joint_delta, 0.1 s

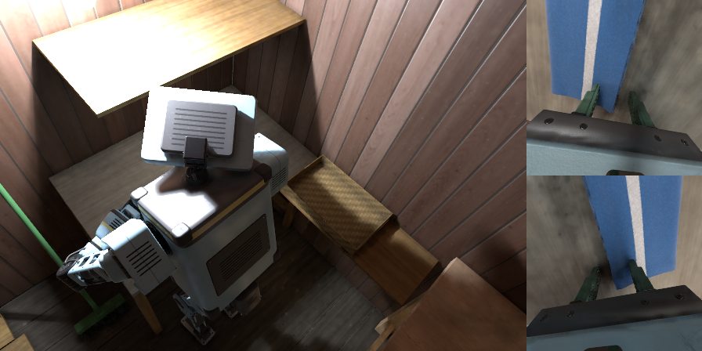R joints 96 23 -123 119 49 -67 19, 343 -89 21, 21 2 -98, 98 2 21, 50. L joints 53 31 -76 120 31 -95 -10, 338 98 20, 22 0 -98, -98 -2 -22, 50. Torso joints 481. Base. Camera -436 361 1446, 34 -47 -81, -70 -70 11

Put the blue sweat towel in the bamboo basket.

R498499499498494499502493 L499500498498495504500493
